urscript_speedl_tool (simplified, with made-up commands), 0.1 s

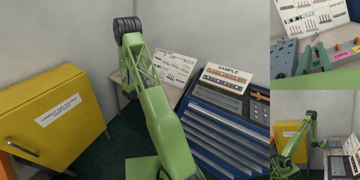R 126 668 773, 72 17 67, 68 0 -73, 19. Base. Head -5 44. Camera 741, 0 70 72, 100 0 0

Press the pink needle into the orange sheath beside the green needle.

speedl(in_tool([0.077, -0.038, -0.031, -0.14, 0.06, 0.46]), a=5)
rq_move(209)
set_base([0.000, 0.000, 0.00])
set_head([0.00, 0.00])
